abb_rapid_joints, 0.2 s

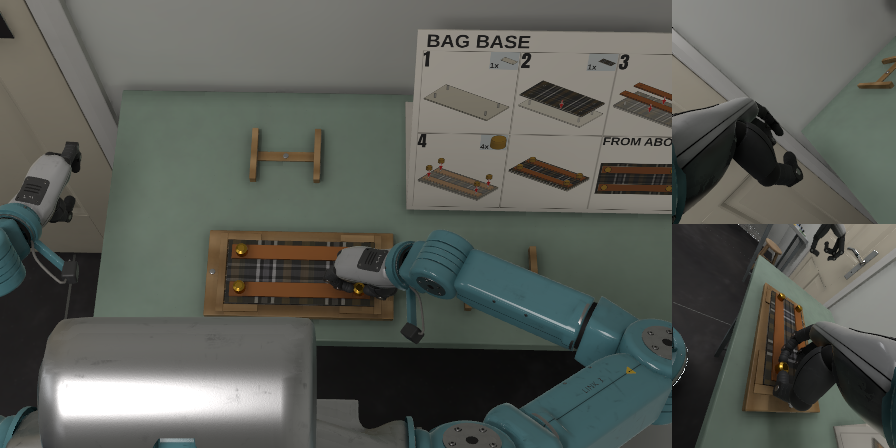R joints 54 55 -77 118 60 -44 -3, 387 -138 25, 0 1 -100, 42 91 1, 4, tips 14 34 107, 23 60 110, 7 45 70. L joints 38 70 -56 125 4 -44 72, 504 274 119, 41 -7 -91, -89 16 -42, 19, tips 17 -23 106, 17 -70 108, 6 -43 74. Torso joints 308. Base. Camera -52 -124 1310, 39 2 -92, 3 -100 -1
T_ROB_R: MoveAbsJ [54.0,55.2,-77.3,118.4,59.6,-43.8,-2.9], vmax, fine, tool0;
T_ROB_R: g_MoveTo 3.7;
T_ROB_R: Set_thumb [13.6,33.7,107.2];
T_ROB_R: Set_index [22.8,59.6,109.8];
T_ROB_R: Set_middle [6.7,45.3,69.5];
T_ROB_L: MoveAbsJ [37.9,70.2,-56.4,125.2,4.2,-43.9,71.6], vmax, fine, tool0;
T_ROB_L: g_MoveTo 18.7;
T_ROB_L: Set_thumb [17.2,-23.1,106.4];
T_ROB_L: Set_index [17.0,-70.3,107.8];
T_ROB_L: Set_middle [6.4,-43.3,74.2];
Set_torso [307.9];
Set_base [0.0,0.0,0.0];

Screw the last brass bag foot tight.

T_ROB_R: MoveAbsJ [53.9,55.2,-77.3,118.3,59.5,-43.7,-3.0], vmax, fine, tool0;
T_ROB_R: g_MoveTo 0.0;
T_ROB_R: Set_thumb [19.0,40.6,103.2];
T_ROB_R: Set_index [20.2,51.4,104.6];
T_ROB_R: Set_middle [6.8,45.3,68.7];
T_ROB_L: g_MoveTo 18.8;
T_ROB_L: Set_thumb [16.8,-23.0,106.8];
T_ROB_L: Set_index [16.8,-70.2,107.1];
T_ROB_L: Set_middle [6.4,-43.4,74.2];
Set_base [-0.1,-0.2,0.0];
